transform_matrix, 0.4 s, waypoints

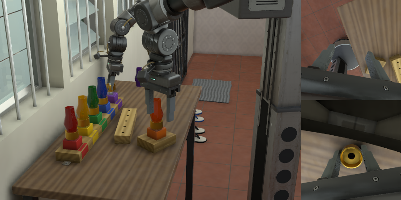R 519 -475 818, 21 2 -98, 9 -100 0, 43. L 409 369 1031, 0 0 -100, 60 -80 0, 67. Base. Camera 579 1465 1511, -12 -92 -37, -99 13 -1
right matrix: 0.974 0.090 0.207 0.519 0.087 -0.996 0.022 -0.475 0.208 -0.003 -0.978 0.818; gripper: 0.043
left matrix: 0.800 0.600 -0.004 0.409 0.600 -0.800 0.003 0.369 -0.001 -0.004 -1.000 1.031; gripper: 0.067
base: 0.000 0.000 0.000

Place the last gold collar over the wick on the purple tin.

right matrix: 0.973 0.098 0.207 0.518 0.095 -0.995 0.023 -0.473 0.208 -0.002 -0.978 0.836; gripper: 0.035
